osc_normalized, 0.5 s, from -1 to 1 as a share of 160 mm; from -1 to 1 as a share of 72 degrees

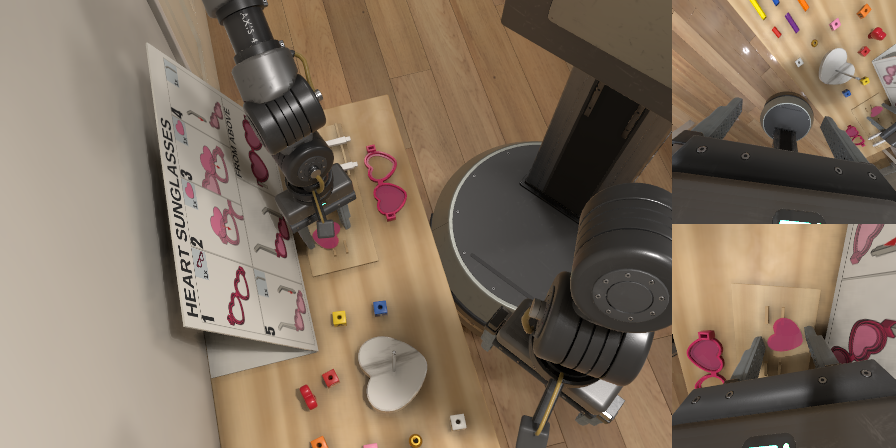R 499 -219 799, 6 16 -99, 95 -32 0, 56. L 545 157 1049, 0 0 -100, 0 -100 0, 110. Base. Camera 744 122 1762, -25 -32 -91, -66 75 -8

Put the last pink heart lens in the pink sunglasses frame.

[0.003, 0.001, -0.002, 0.000, 0.000, 0.000, 0.20, 0.000, 0.000, 0.000, 0.000, 0.000, 0.000, -1.00, 0.000, 0.000, 0.000]
